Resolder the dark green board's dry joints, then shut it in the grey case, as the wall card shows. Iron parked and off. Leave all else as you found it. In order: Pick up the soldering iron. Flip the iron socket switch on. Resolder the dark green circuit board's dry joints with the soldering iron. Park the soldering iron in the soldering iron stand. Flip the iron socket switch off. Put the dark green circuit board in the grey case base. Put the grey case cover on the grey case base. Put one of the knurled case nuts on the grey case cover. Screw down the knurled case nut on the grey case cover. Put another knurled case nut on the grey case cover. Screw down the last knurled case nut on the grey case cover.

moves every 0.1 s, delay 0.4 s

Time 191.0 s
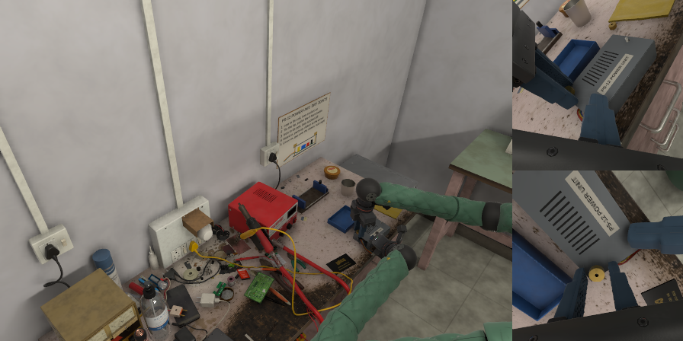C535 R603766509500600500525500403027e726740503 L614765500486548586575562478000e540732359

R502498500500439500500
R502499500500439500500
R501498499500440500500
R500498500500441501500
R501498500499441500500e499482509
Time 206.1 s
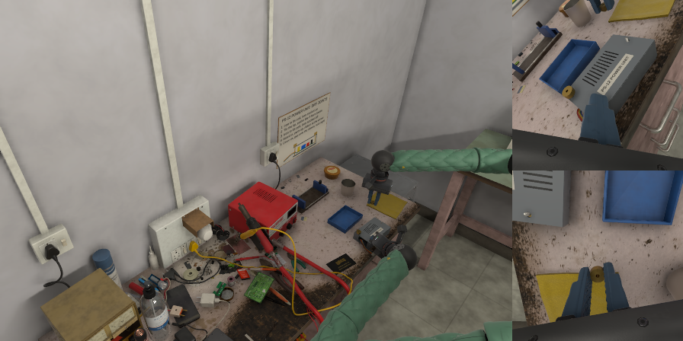C535 R627762548500600500410500543016e751695529 L614765500485548586575562478000e540732359

R503499475500447500500
R503499475500447500500
R503500477500452500500
R503500480500457500500
R502500484500466500500
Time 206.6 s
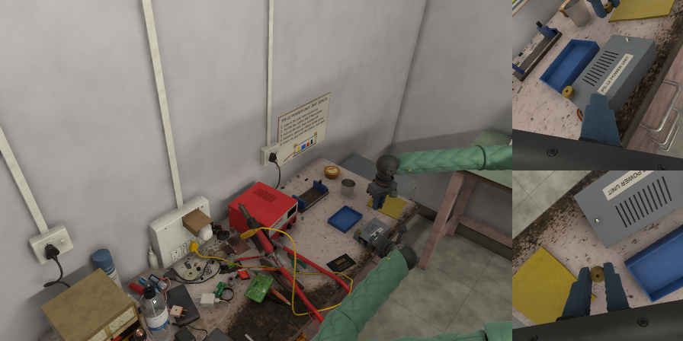C535 R628759536500600500411500455016e754691530 L614765500485548586575562478000e540732359

R501499488499477500500
R501499493499487500500
R500499496500494500500
R500499499
hold
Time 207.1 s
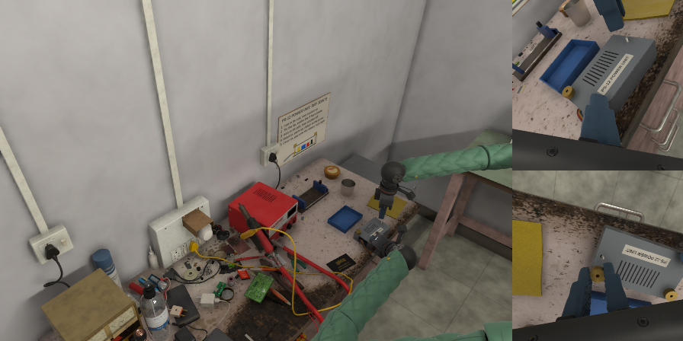C535 R629760525500600500477500403016e754688531 L614765500485548586575562478000e540732359

hold
R501501499
R502503499
R502505499
R502506499
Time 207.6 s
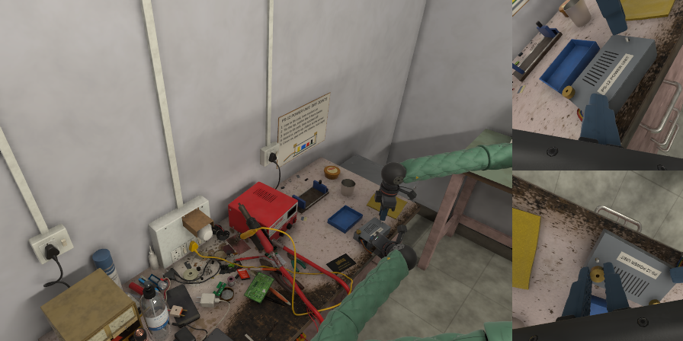C535 R629760524500600499485499401016e754688531 L614765500485548586575562478000e540732359

R501506499
R501505499
R501504499
hold
R500500500
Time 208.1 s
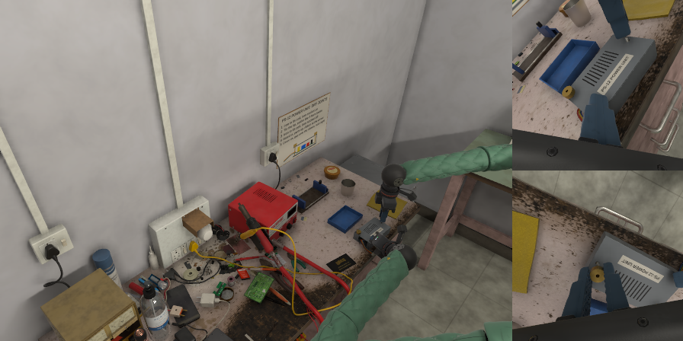C535 R630762523500600499485499401016e755689530 L614765500485548586575562478000e540732359

hold
R500499499
hold
hold
hold
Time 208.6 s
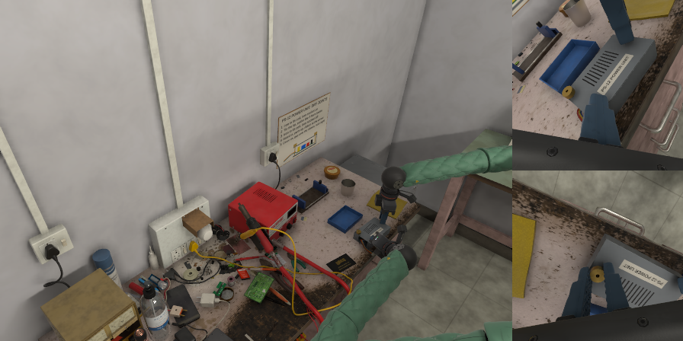C535 R630765523500600499484499401016e755690530 L614765500485548586575562478000e540732359

R501500499
R501501499
R500501500501502500500
R500500500501515500500
R500500499500530500500
R500500499500537500500
R500501499500537500500
